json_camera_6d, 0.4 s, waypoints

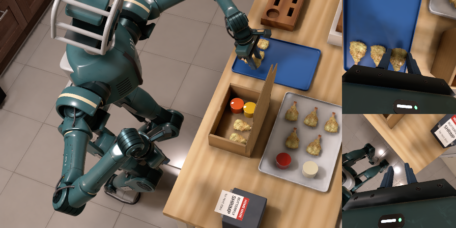R -28 130 1516, 39 26 88, 61 65 -46, 30. L 318 -196 1850, 42 58 69, -41 81 -43, 40. Base. Camera 1563, -11 -51 -85
{"right": {"position": [-0.028, 0.130, 1.516], "rotation": [0.690, -0.718, -0.091, 0.611, 0.645, -0.459], "gripper": 0.030}, "left": {"position": [0.318, -0.196, 1.850], "rotation": [0.807, 0.106, -0.581, -0.412, 0.806, -0.426], "gripper": 0.040}, "base": [0.000, 0.000, 0.000]}

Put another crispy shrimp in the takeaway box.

{"right": {"position": [-0.028, 0.130, 1.516], "rotation": [0.690, -0.718, -0.091, 0.611, 0.645, -0.459], "gripper": 0.030}, "left": {"position": [0.309, -0.201, 1.797], "rotation": [0.806, 0.097, -0.584, -0.403, 0.813, -0.421], "gripper": 0.039}, "base": [0.000, 0.000, 0.000]}
